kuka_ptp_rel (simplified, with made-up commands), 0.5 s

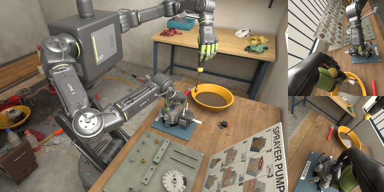R joints 60 30 -70 104 69 -62 -6, 441 3 909, 1 -1 -100, 30 95 0, 8, tips 17 31 107, 19 61 108, 6 45 63, -10 43 56, -22 42 51. L joints 102 56 -89 97 112 -65 -24, 499 201 1100, 1 0 -100, -46 89 0, 22, tips 16 -29 124, 22 -64 125, 4 -66 125, -13 -61 121, -28 -62 109. Torso joints 446. Base. Camera 627 -635 1476, -37 71 -60, 89 45 -2

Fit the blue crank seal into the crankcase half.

R: PTP_REL {A1 -0.18, A2 0.00, A3 -0.06, A4 -0.16, A5 -0.09, A6 0.19, A7 -0.18}
R: GRIP(0.0)
L: PTP_REL {A1 0.01, A2 -0.05, A3 -0.01, A4 -0.02, A5 -0.02, A6 0.00, A7 0.03}
L: GRIP(7.1)
